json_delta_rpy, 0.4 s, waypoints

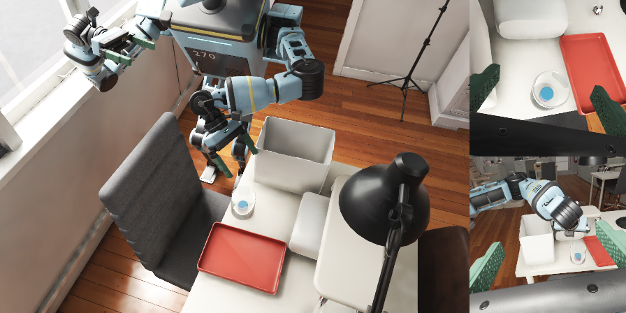R 462 -105 1160, 10 99 -11, 99 -8 15, 110. L 593 251 944, 29 66 -69, 92 -38 3, 110. Camera 1159 403 1669, -61 -19 -77, -30 95 1

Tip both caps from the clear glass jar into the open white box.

{"right": {"position": {"x": -0.1, "y": -0.2, "z": -0.2}}, "left": {"position": {"x": 21.4, "y": -5.7, "z": -62.4}, "rotation": {"roll": 7.7, "pitch": -0.9, "yaw": 4.4}}}
